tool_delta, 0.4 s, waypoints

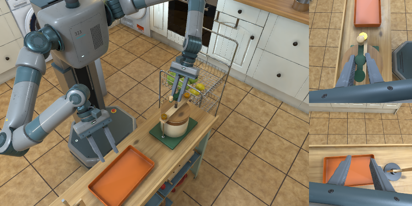R -179 812 459, 35 84 -42, -78 0 -63, 50. L 103 829 775, -25 87 -43, -86 0 50, 27. Base. Camera 1090, 0 75 67, 100 0 0

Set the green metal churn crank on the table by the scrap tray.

R500501500500500500500 L551542506511495479473 B500500500
